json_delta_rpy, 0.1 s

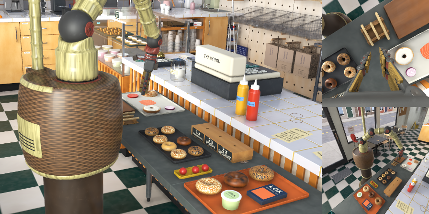R 631 272 1017, -13 12 -98, 70 72 0, 26. Base. Camera -840 -1324 1674, 67 67 -33, 71 -70 4

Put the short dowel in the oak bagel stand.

{"arm": {"position": {"x": -8.4, "y": 9.6, "z": -10.5}, "rotation": {"roll": 1.2, "pitch": 2.4, "yaw": 4.1}}}
